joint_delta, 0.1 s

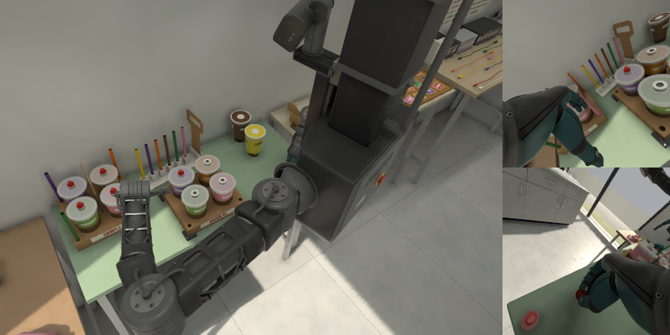R joints 42 81 -84 120 104 -47 -85, 274 -268 58, 0 0 -100, -26 97 0, 5, tips 15 35 124, 23 58 126, 6 53 124, -10 40 63. L joints 87 93 -101 125 70 -42 19, 450 363 222, 0 0 -100, -94 34 0, 89, tips 14 5 124, 24 -98 126, 6 -99 125, -10 -40 66. Torso joints 449. Base. Camera -206 662 1151, 41 -53 -74, -75 -66 6

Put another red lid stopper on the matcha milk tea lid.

R568446472527454491613495t501506498i499494498m500498499r500500498 L499500499500499501501500t500500500m500500500r500499499 B500500500
